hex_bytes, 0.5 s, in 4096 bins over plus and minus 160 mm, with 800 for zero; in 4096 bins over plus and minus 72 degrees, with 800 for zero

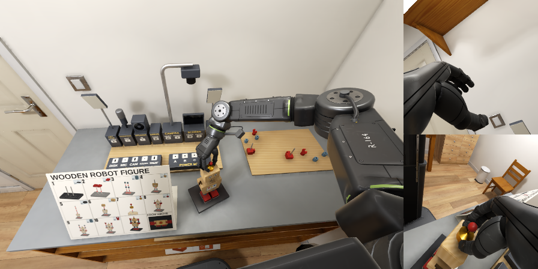R 31 514 308, 15 97 -21, -81 0 -59, 18, tips 12 23 104, 21 54 106, 5 54 105, -8 34 51, -18 33 46. L -440 170 242, 2 59 80, 26 77 -58, 50, tips 13 -8 104, 17 -71 106, 3 -70 105, -11 -71 102, -23 -72 92. Base. Head -12 48. Camera 1600, 0 74 67, 100 0 0

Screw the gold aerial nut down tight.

80A7E980A705800BADF598138397EA7F87E47F88047F380380280B7E37FA8127E8805800800800800800628800800800800800800800800800800800800800800800800800800800800
